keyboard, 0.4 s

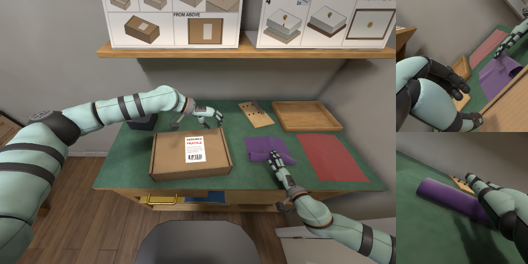R 295 548 216, -32 80 50, 20 -47 86, 25, tips 48 87 63, 22 120 81, 3 128 85. L 60 394 342, 39 92 2, -92 39 -3, 29, tips 12 -19 104, 18 -60 105, 3 -60 105. Base. Head 0 43. Camera 538, 0 79 62, 100 0 0

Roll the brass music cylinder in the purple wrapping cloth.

R> f5 x1
